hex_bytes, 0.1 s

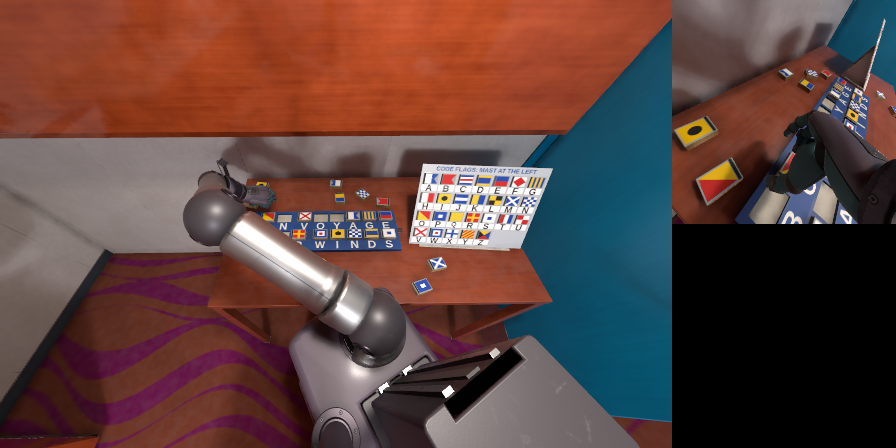R -288 672 604, -9 96 27, 96 1 29, 46, tips 15 5 124, 15 88 125, 6 43 73, -10 41 63, -22 39 57. Base. Camera 746, 0 81 59, 100 0 0

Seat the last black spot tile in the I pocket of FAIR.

8E883983085479464385880080080080080080080080180D800800800800800800800800800
